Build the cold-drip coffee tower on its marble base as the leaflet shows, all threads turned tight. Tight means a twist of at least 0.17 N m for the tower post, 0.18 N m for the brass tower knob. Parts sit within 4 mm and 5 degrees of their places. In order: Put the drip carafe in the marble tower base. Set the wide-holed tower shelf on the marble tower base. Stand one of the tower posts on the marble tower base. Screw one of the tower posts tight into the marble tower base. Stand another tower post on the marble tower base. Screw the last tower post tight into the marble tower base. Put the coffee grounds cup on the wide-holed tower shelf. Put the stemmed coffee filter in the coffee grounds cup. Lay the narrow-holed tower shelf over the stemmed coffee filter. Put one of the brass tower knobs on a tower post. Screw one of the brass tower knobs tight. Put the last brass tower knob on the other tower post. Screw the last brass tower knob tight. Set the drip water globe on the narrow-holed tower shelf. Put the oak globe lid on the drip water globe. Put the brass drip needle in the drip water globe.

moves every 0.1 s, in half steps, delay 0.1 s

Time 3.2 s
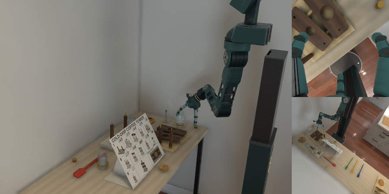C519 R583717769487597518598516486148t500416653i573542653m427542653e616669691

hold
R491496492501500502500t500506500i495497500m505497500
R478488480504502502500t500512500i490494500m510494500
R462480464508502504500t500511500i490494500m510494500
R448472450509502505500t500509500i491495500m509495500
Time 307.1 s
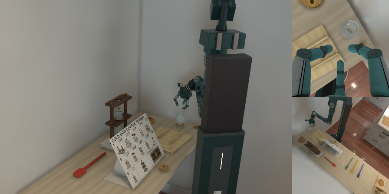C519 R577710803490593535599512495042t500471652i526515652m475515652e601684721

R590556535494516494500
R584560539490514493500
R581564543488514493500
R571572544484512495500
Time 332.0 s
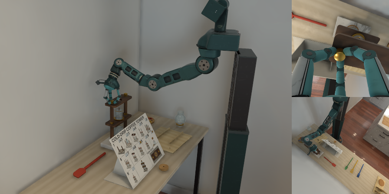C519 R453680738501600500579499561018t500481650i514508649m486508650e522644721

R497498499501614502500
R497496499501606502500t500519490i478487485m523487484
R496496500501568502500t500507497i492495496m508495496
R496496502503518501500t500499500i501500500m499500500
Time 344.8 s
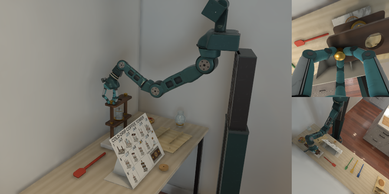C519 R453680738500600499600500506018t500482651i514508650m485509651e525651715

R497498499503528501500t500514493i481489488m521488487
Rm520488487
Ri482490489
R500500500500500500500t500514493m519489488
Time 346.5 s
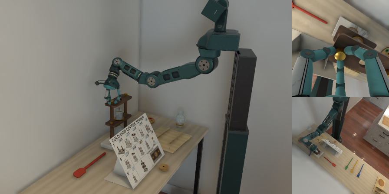C519 R453680738500600500543500590023t500479651i517510651m484509651e518634724

R500500500500540500500t500527485i466481474m534481474
R499500498500586500500t500523487i470483478m530483478
R499498498500610500500
R499498498500614500500
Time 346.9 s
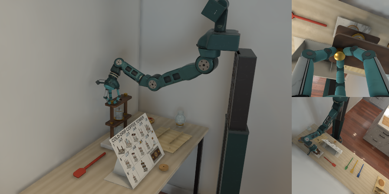C519 R453680738501600500580500560018t500481650i514508650m486508650e522645721

R497498499500612500500i472484479m528484479
R497498499501606502500t500517491i478487485m522487485
R497498499503568501500t500506497i492495496m508495496
R496498500503518501500t500499500i500500501m500500501
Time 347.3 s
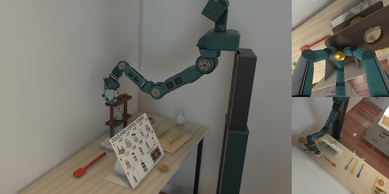C519 R453680738500600499600500497019t500481650i515509651m486508651e525652714

R496498502502458499500t500499500i501500500m499500500
R498500501500414500500t500498500i500500499m499501499
R498502501500392500500t500498500i501500499m499501499
R499500503500386500500t500501500i498499499m501499499
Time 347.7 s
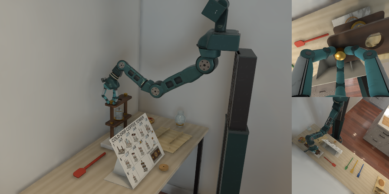C519 R453680738500600500590499543024t500478651i517510651m483510651e523648719

R498498501500386500500
R500498500498394501500t500499501i502501501m498501501
R499498498498434501500t500501502m497502502
R500500500500482500500t500508497i489493495m511494495
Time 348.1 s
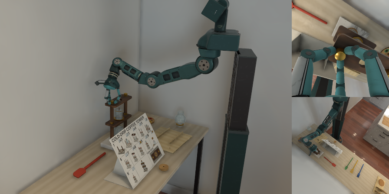C519 R453680738500600500542500591026t500478652i518510652m481511652e518635724

R500502500500542500500t500520490i474485484m526485484
R501500502500586500500t500527484i467481475m534480474
R502498499500610500500t500520489i475485483m527484482
R502498499500612500500t500517491i479488486m523486485
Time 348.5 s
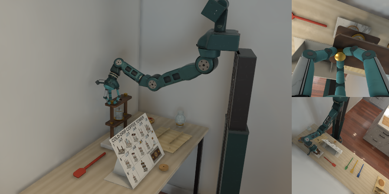C519 R452680738501600500580499561018t500482651i514508650m484509651e522644721

R502498499500612500500t500517491i477487485m525486484
R502498499501606502500t500514493i482489489m520488488
R501498497501568502500t500505498i494496497m507496497
R499498498502520499500t500499500i501500500m499500500
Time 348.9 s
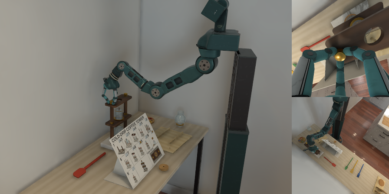C519 R453680738500600499600500497020t500482651i515508651m484509651e525652714

R499498498502458499500t500499500
R500498500500414500500t500499500i501500500m499501500
R501500502500392500500t500498499i501500499m498501499
R501500502500388500500t500500499i499499499m500500499
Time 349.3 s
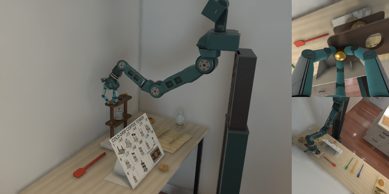C519 R453680738501600500590499543024t500479651i517510651m482510651e523647719

R500500500500388500500
R500498500498394501500t500496502i503502502m499500502
R499498498498432501500m501499502
R499498498498482501500t500502500i496498499m504498499
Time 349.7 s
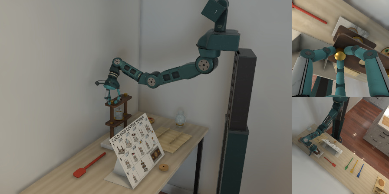C519 R453680738500600500542500591028t500476652i519511652m481511652e518634724

R500500500500542500500t500516493i480488489m519489489
R501500502502586499500t500527486i468481477m530483477
R500500500500608500500t500526485i468481474m532481474
R499498498500614500500t500522488i472484480m528484480
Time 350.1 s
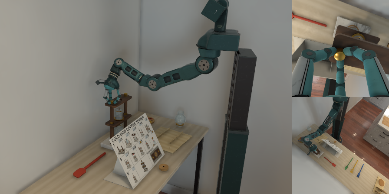C519 R453680738501600500579499561018t500481650i514508650m485509650e522644721

R499498498501614502500t500524486i470483477m530482477
R499498498501606502500
R497496499501568502500
Rm529483477
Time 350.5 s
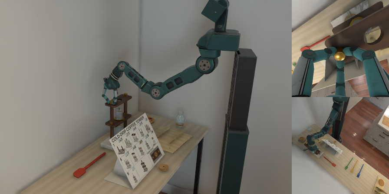C519 R453680738500600499600500496018t500481650i514508650m485509650e525652714

R497496499502504499500
hold
hold
Rt500518490i477487484m523486484
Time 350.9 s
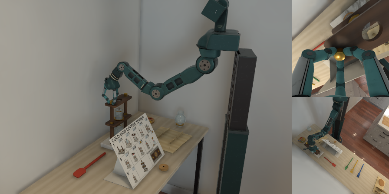C519 R453680738500600500600500494018t500482650i514508650m485509650e525652714

R497496499500490500500t500506497i491495496m508495496
R498498501500454500500t500499500i500500501m499500500
R498498501500412500500t500499500i501500500
R498498501500390500500t500499500i501501500m499501500
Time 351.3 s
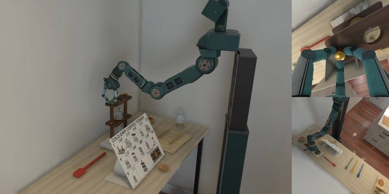C519 R453680738500600500597500524022t500479651i516509652m483510651e524650717

R498500501499386498500t500501500i499499499m501499500
R497500499497388499500m502499499
R500498500498394501500i496497498m503498499
R500498500499434503500t500512495i482490490m517490491
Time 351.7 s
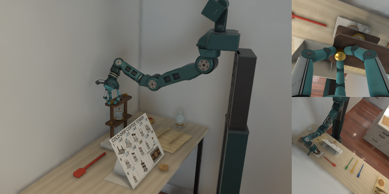C519 R453680738501600500551499586023t500480651i516509651m483510651e519637723

R499498498500482500500t500522488i470483479m529483480
R499498498500540500500t500523487i470483478m529483479
R499498498500586500500t500520489i474485482m524486483
R499498498501608502500i475485482
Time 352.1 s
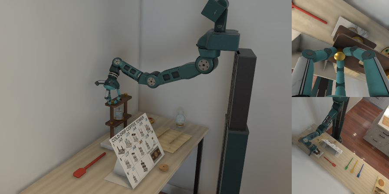C519 R453680738501600500566500575018t500481650i514508650m485508650e520641722

R499498498500614500500t500522487i473484479m527484480
R499498498500614500500t500523487i471483478m528484479
R497496499501606502500t500518491i478487485m522487486
R497496499503568501500t500506497i492495496m508495496
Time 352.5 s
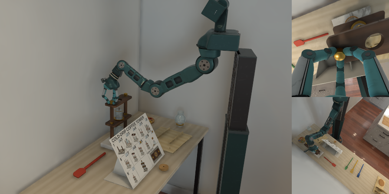C519 R453680738501600499600499507018t500481650i514508650m485508650e524651715

R497496499503520501500t500499500i501500500m499500500
R497498499500460500500t500499500
R498498501500414500500t500498500i501500500m499501500
R499500503500392500500t500498500i500500499m498501500
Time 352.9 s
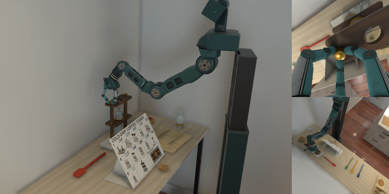C519 R453680738501600500597499524023t500479651i517510651m484510651e524650717

R498500501500386500500t500501500i498499499m501499500
R498500501498388501500i497498499m502499499
R498498501498394501500t500499501i502501501m500500501
R500498500499432503500t500501501i503502501m497502501
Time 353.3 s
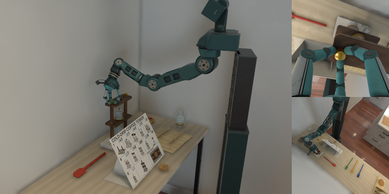C519 R453680738501600500551499586024t500479651i517510651m483510651e518637723

R499498498500482500500t500508497i489494495m511494495
R500502500500542500500t500520491i474485484m526485484
R500500500500586500500t500522487i470483479m530483479
R502498499500608500500t500516492i478487486m523487486
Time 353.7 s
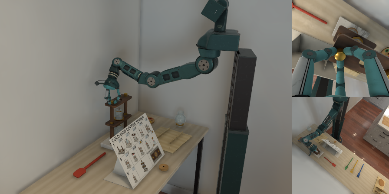C519 R453680738500600500566500575019t500482650i515508650m484509651e520641722

R502498499500614500500t500517491i477487485m524486484
R502498499500614500500t500518490i475486483m526485482
R501498497501606502500t500515492i480488487m521488487
R499498498501566502500t500505498i493496497m508496497
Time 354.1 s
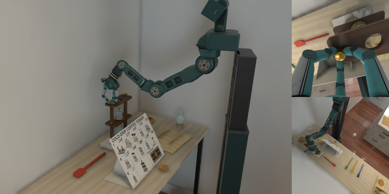C519 R453680738500600499600500506019t500482650i515508650m484509651e524651715

R499496498500518500500t500499500i501500500m499500500
R499498498502460499500t500499500
R500500500502414499500t500498500i501500500m499501500
R500500500500392500500t500498500i501501500m498501500
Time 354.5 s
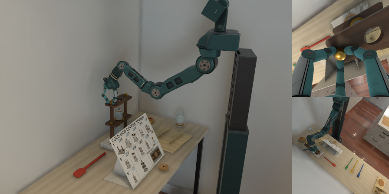C519 R453680738500600501597499525024t500480651i517510651m483510651e524650717

R501498502498388501500t500501499i499499499m500500499
R501498502498388501500m501499499
R500500500500394500500t500499502i502501501m500500501
R499500498500432500500t500502500i495497499m504498499
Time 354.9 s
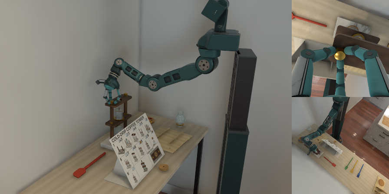C519 R453680738500600500551500586025t500479651i517510651m482510651e519637723

R499500498500482500500t500514494i481489490m518489490
R500500500500542500500t500525486i469482478m531482478
R500498500500586500500i470483477m530483477
R500498500500608500500t500517491i477487484m523487485
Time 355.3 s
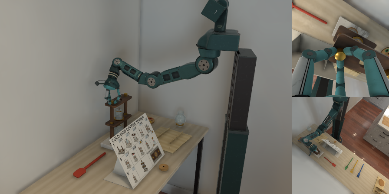C519 R453680738501600500566499575019t500482650i515508651m485509650e520641722

R500498500500612500500
R500496500501614502500t500519490i475485482m525486483
R500496500501606502500t500521489i472484480m527484481
R500496500501568502500t500520489i473484480
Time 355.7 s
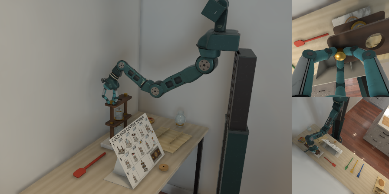C519 R453680738500600500600500507019t500482650i515508651m485509650e524651715

R498496501501528502500
Rt500517491i476486484m524486485
Rt500513494i481489488m519489489
Rt500511495i484491491m516491491
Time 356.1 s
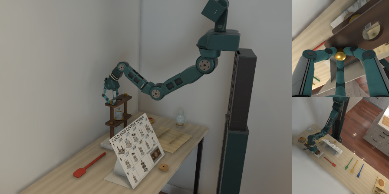C519 R453680738500600500600500494019t500482651i515509651m484509651e525652714

R500496500500498500500t500504498i494497497m506497497
R500498500500490500500t500500499i500500499m500500499
R500498500499452498500t500499500i501500500m499500500
R500498500499412498500t500499500i501500500m499501500
R501498502500392500500t500498500i501501500m499501500
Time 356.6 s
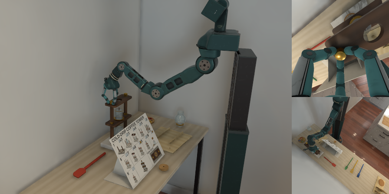C519 R453680738500600500599500515024t500480651i517510651m482510651e524649717

R501500502500388500500t500501499i499499499m501500499
R500500500500388500500
R500500500498394501500t500497501i500500501m500500501
R499500498498432501500t500502500i495497499m504498499
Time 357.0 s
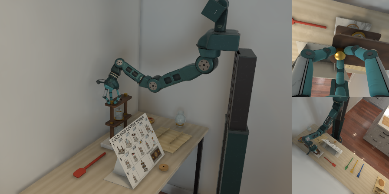C519 R453680738501600501559499581024t500479651i517510651m482510651e519637723

R500500500498482501500t500514494i481489489m518489490
R500500500500542500500t500525486i470482477m530483478
R500500500500586500500
R501498497500608500500t500520489i473485481m527485481
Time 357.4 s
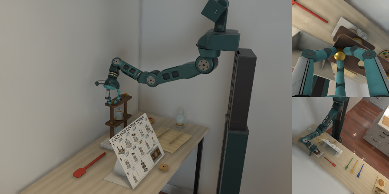C519 R453680738501600500559500581019t500482650i514508650m485509650e520641722

R501496497500612500500t500521488i472484479m528484479
R501496497500612500500t500523487i470483477m530483477
R499496498501606502500t500518491i476486484m524486484
R499496498501568502500t500506497i491495496m509495496
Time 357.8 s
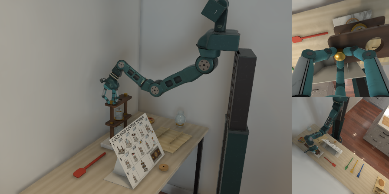C519 R453680738501600499599500515018t500482650i514508650m485509650e525651715

R499496498500518500500t500499500i501500500m500500501
R499496498502458499500t500499500m499500500
R500498500502414499500t500499499i501500499m499501499
R500500500500392500500t500499499i500500499
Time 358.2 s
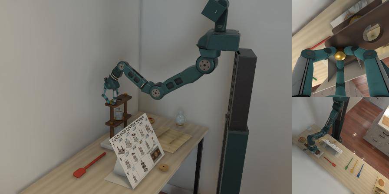C519 R453680738500600500599500515023t500480650i517510651m483510651e524650717

R500500500498388501500t500502499i497498499m502499499
R500498500498388501500t500499501i498499500m502499500
R498498501500394500500t500507498i488493495m511493495
R498498501500432500500t500517492i477487485m523487486
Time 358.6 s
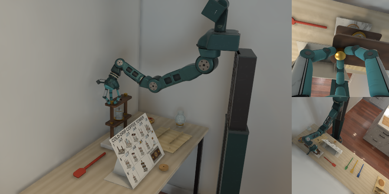C519 R453680738500600500559500581024t500479650i517510651m483510651e519637723

R499500498500482500500t500525486i469482476m531482477
R500498500500542500500t500524486
R500498500500586500500t500521488i473484480m527484480
R500496500500608500500t500515493i479488487m521488487
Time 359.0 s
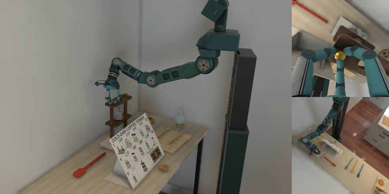C519 R453680738501600500558500581019t500481649i515508650m485509650e520641722

R500496500500614500500t500516492i478487486m522487486
R500498500501614502500t500519490i475485482m525485482
R500498500503606501500t500516492i479488486m521487486
R499496498502566499500t500506497i493496496m508495496
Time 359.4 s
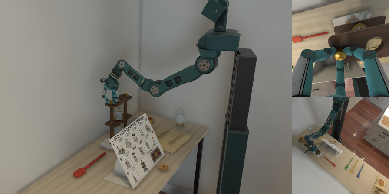C519 R453680738500600499599500515019t500481650i515509650m485509650e525652715

R498496501500518500500t500499500i501500500m499500500
R498498501500458500500t500498500i501500500
R500498500500414500500t500498500i501500500m499501500
R500500500500392500500
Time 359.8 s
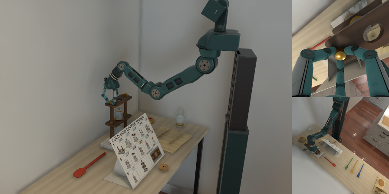C519 R453680738500600500599500515024t500479650i517510651m482510651e524650717

R501500502500386500500t500497503i503502502m497502502
R500500500499386498500t500500501i496498499m504497499
R500500500497394499500t500509497i486492493m515492493
R499500498498432501500t500521489i473484482m527484482
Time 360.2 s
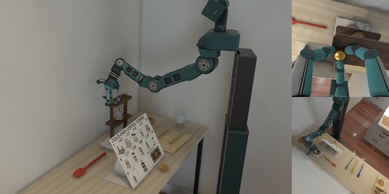C519 R453680738501600501558499581025t500478651i517510651m483510651e518637723

R499498498499482503500t500526485i468481475m532481475
R499496498500542500500
R499496498500586500500
R498496496501610502500i470483477
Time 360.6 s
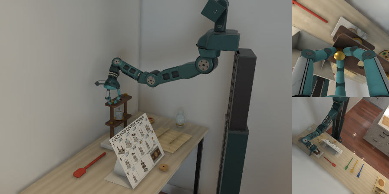C519 R453680738501600500558500581018t500481650i514508650m486508650e520641722

R498496496501614502500
R497496499501614502500
R497496499501606502500
R496494500503570501500
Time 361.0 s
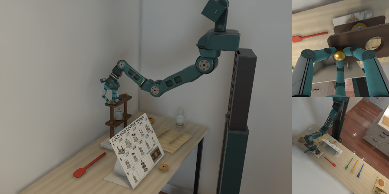C519 R453680738501600499599500516018t500481650i514508650m486508650e525651715

R496494500
hold
R496494502501500502500
R500500500500500500500
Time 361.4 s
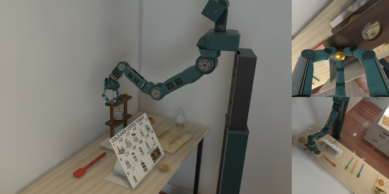C519 R453680738501600499600499494018t500481650i514508650m486508650e525652714

hold
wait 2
R498498501t500521488i474484480m526485481
R496496502501490502500t500509496i488493494m512493494
R496494502501454502500t500499500i500500501m500500501
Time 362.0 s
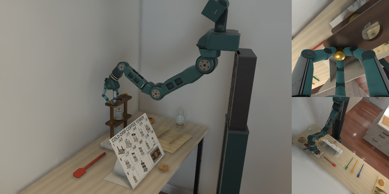C519 R453680738501600499600499495018t500481650i514508650m486508650e525652714

R496496502500414500500t500499500i501500500m499500500
R496498502500392500500t500499499i501500499m499500499
R498500501500386500500t500502500i498499499m502499499
R498498501500388500500t500502500
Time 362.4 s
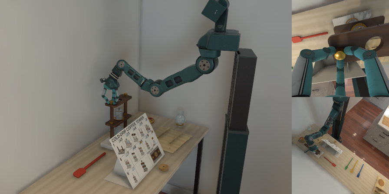C519 R453680738501600500585499552024t500479650i517510651m483510651e522645720

R499498498498394501500t500495502i502501501m498501501
R499498498498432501500t500506497i489494494m511493494
R500500500498482501500t500518491i476486484m525486484
R500500500500542500500t500526485i467481474m533481474
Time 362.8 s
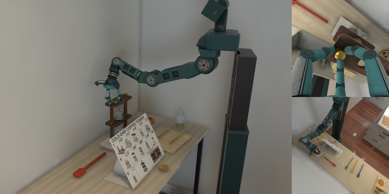C519 R453680738501600500541500591021t500480650i516509651m484509651e517634724

R500498500500586500500m531482475
R499496498501608502500t500523487i470483476m530482476
R499496498501612502500i470483477
R499496498501614502500
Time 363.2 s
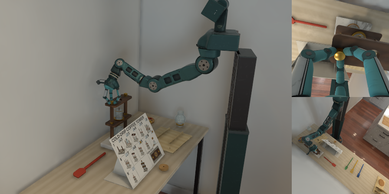C519 R453680738501600500585500552018t500481650i514508650m486508650e523648719

R497496499500606500500t500518491i476486484m524486484
R497494499501568502500t500506498i491495496m509495496
R497494499503518501500t500499500i501500500m499500500
R498496501502458499500t500499500
